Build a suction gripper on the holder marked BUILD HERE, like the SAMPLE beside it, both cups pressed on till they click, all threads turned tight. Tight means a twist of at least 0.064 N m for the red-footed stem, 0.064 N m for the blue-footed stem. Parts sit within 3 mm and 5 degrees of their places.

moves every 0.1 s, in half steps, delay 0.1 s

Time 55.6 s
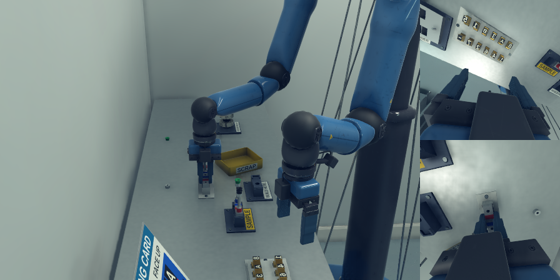C525 R491678553500600500400500497018e549612609 L542651455500600500467500594094e593616512

hold
hold
R502482500
R506462499
R527450497
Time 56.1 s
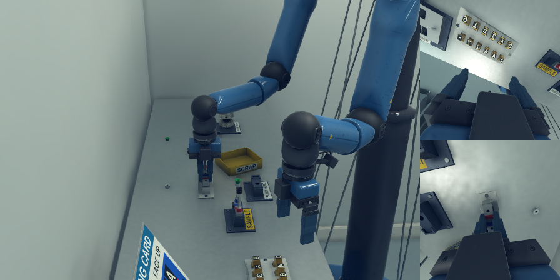C525 R492675553500600500400500497017e549612609 L541651455500600500467500594094e593616512

R553450495
R581462494
R598476490
R604488489500502498500
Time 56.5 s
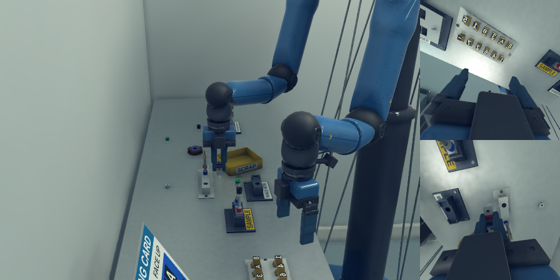C525 R502667552499600500400499497017e555615612 L541651455500600500467500594094e593616512

R600496488498502498500
R588506491
R571512493
R547516496
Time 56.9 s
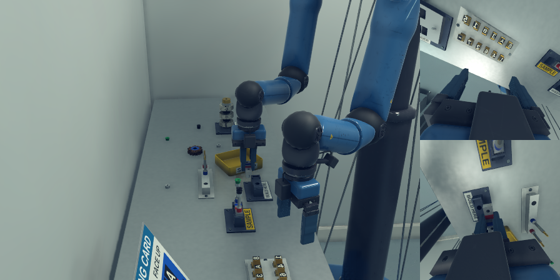C525 R525666550500600500400500497017e565618617 L542651455500600500467500594094e593616512

R527516497500502500500
R512510498
hold
R502500500
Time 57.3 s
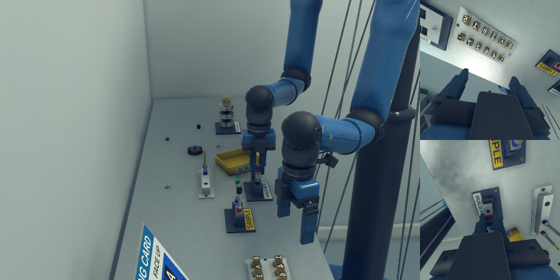C525 R530669549500600500400500498017e568619619 L541651455500600500467500594094e593616512

hold
R500500500
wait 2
R500510504500498500500
R499520506500496500500
R501528506
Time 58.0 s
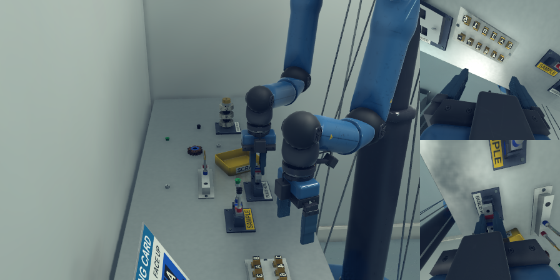C525 R530670549500600500400500498017e568619620 L542651455500600500467500594094e593616512

R500530502
R500524500
R500516500
hold
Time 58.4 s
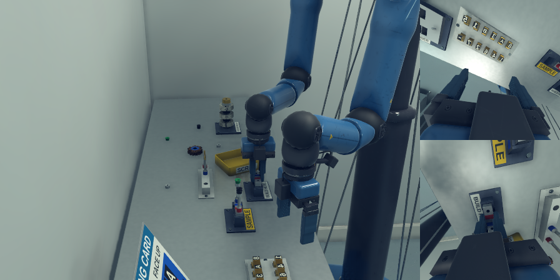C525 R530676550500600500400500497017e568619620 L542651455500600500467500594094e593616512

R500502500
hold
hold
R500502500500500500513
hold
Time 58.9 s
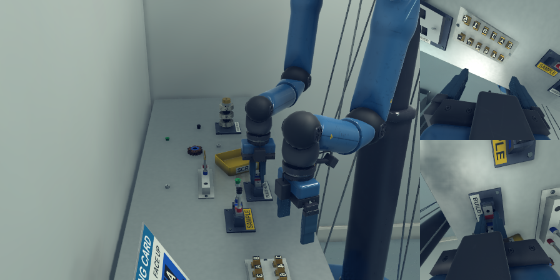C525 R530676550500600500400500497017e568619620 L542651455500600500467500594094e593616512

hold
hold
hold
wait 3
R500484502500498500492
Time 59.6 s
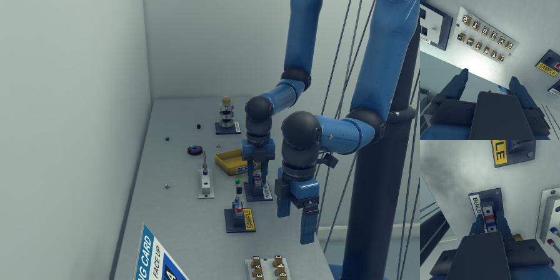C525 R530677550500600500400500497030e568619620 L542651455500600500467500594094e593616512

R495468505500494500500
R471458519500476500500
R447456536500456500500
R432458546500444500500
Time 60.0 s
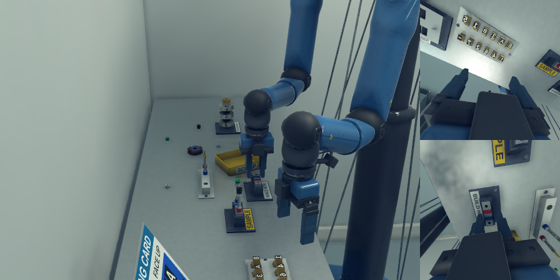C525 R528671552500600500401500488028e568619621 L542651455500600500467500594094e593616512

R425464551502442500500
R423470555502440500500
R423474555500440500500
R423478553500442502500
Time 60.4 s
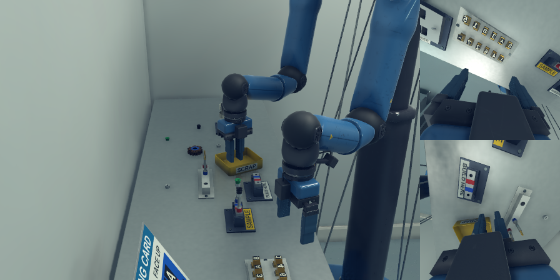C525 R512663563500600500415500447022e564619622 L541651455500600500467500594094e593616512

R425482551502444502500
R436490544502452500500
R447498536500462500500
R465506526500472502500
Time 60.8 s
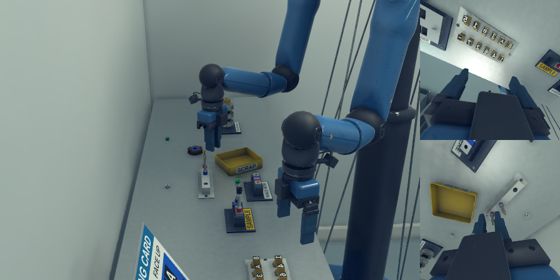C525 R496659574501600500443500418022e558617621 L542651455500600500467500594094e593616512

R480508516502482502500
R491506507502490502500
hold
R500500500500500500500
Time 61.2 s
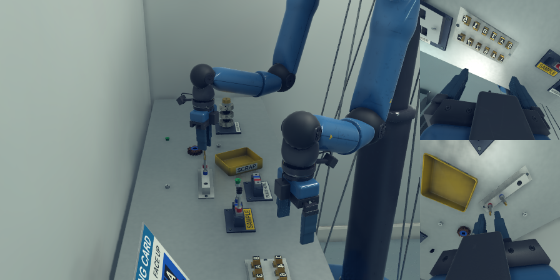C525 R491660578500600500456500410022e556617621 L541651455500600500467500594094e593616512

hold
hold
R500514498
R500528498
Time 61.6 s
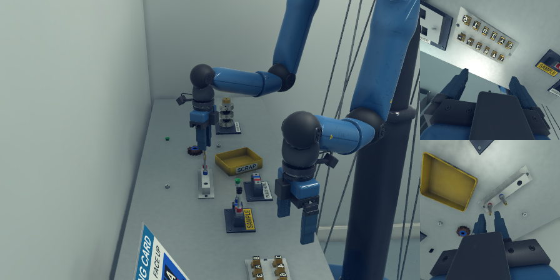C525 R491661578500600500456500410022e556617621 L542651455500600500467500594094e593616512

R502540500
R502544500
R500538500
R500526500
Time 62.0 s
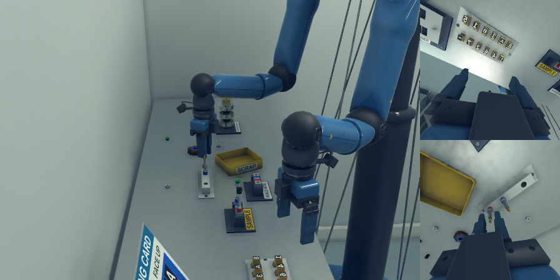C525 R491669577500600500456500410022e557617622 L542651455500600500467500594094e593616512

R500514500
hold
hold
hold
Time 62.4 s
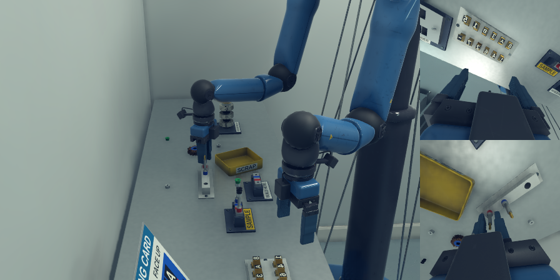C525 R491672577500600500456500410022e557617622 L541651455500600500467500594094e593616512

R500498500500500500478
hold
hold
hold
hold
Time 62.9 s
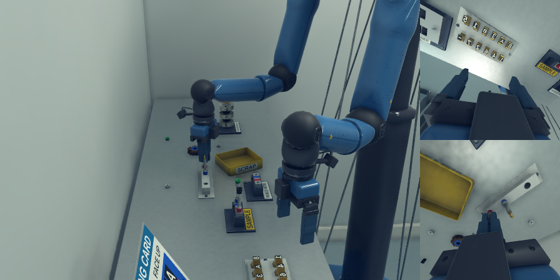C525 R491672577500600500456500410007e557617622 L541651455500600500467500594094e593616512

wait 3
R502484500500498500500
R509468495500494500500
R531462476500484500500
R556462455500472500500
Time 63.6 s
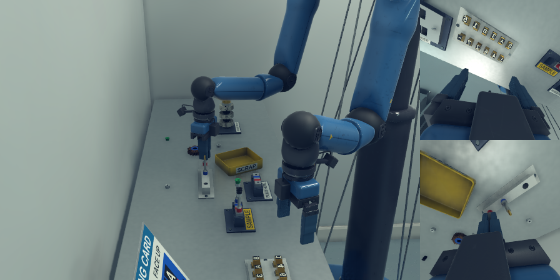C525 R491669577500600500458500409007e557617622 L541651455500600500467500594094e593616512

R572466442500464500500
R576474437500460500500
R579480435500460498500
R578484437498462498500
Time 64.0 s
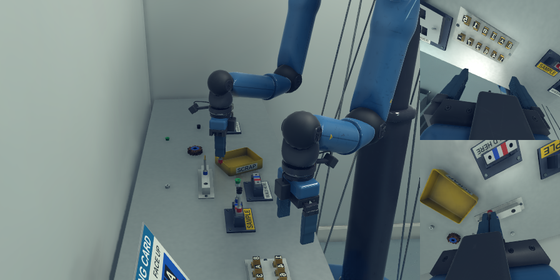C525 R505662565499600500482500402007e561618620 L542651455500600500467500594094e593616512

R576488437498462498500
R572492440500464500500
R563498447500470500500
R552504458498476498500
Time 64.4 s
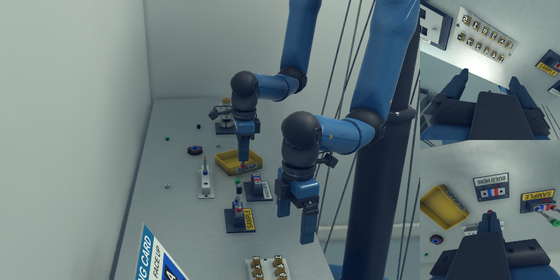C525 R522659551499600500511500401007e565618617 L541651455500600500467500594094e593616512

R536508470498482498500
R520512482500488500500
R509508493500494500500
hold
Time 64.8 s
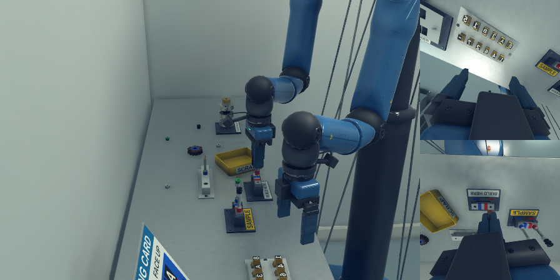C525 R530661544500600500525500403007e566617614 L542651455500600500467500594094e593616512

hold
R500500500
hold
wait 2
R500514500
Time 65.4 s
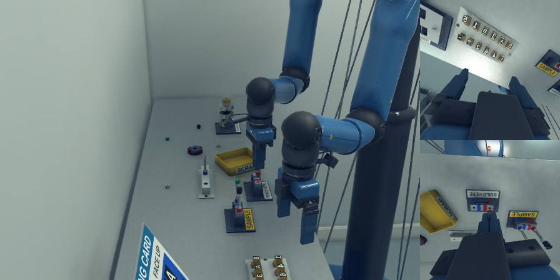C525 R531661544500600500526500403007e566617614 L542651455500600500467500594094e593616512

R502526500
R502526502
R500520502
R500510500
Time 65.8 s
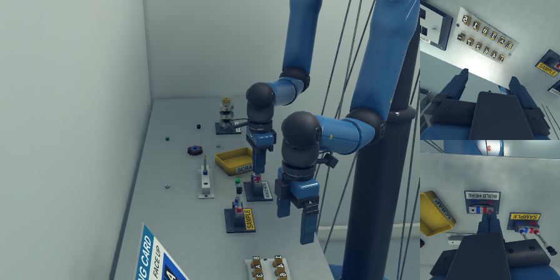C525 R531665544500600500526500403007e566618615 L541651455500600500467500594094e593616512

hold
hold
R500504500500526500500
R500504500500558500500
